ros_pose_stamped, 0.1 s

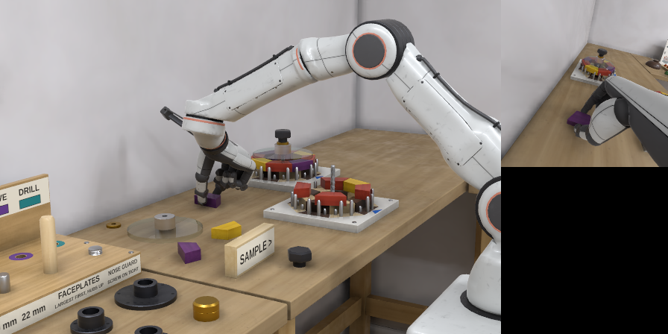R 802 -163 27, 39 -12 -91, -12 -99 8, 14, tips 21 40 176, 21 90 178, 9 62 98, -14 57 88, -30 57 79. Base. Camera -227 1308 503, 52 -83 -22, -85 -53 -1
pose: {position: {x: 0.8021, y: -0.1633, z: 0.0267}, orientation: {x: 0.976, y: -0.049, z: 0.204, w: 0.054}}
gripper: {position: 0.0144}
thumb: {thumb_x: 0.0214, thumb_y: 0.0400, thumb_z: 0.1765}
index: {index_x: 0.0215, index_y: 0.0897, index_z: 0.1782}
middle: {middle_x: 0.0093, middle_y: 0.0618, middle_z: 0.0978}
ring: {ring_x: -0.0137, ring_y: 0.0574, ring_z: 0.0876}
little: {little_x: -0.0296, little_y: 0.0565, little_z: 0.0790}
base: {forward: 0.0000, left: 0.0000, turn_left: 0.000}

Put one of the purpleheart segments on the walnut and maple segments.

pose: {position: {x: 0.7978, y: -0.1636, z: 0.0326}, orientation: {x: 0.977, y: -0.045, z: 0.204, w: 0.053}}
gripper: {position: 0.0000}
thumb: {thumb_x: 0.0223, thumb_y: 0.0555, thumb_z: 0.1726}
index: {index_x: 0.0235, index_y: 0.0748, index_z: 0.1742}
middle: {middle_x: 0.0093, middle_y: 0.0618, middle_z: 0.0938}
ring: {ring_x: -0.0137, ring_y: 0.0584, ring_z: 0.0836}
little: {little_x: -0.0296, little_y: 0.0575, little_z: 0.0760}
base: {forward: -0.0001, left: -0.0002, turn_left: 0.000}
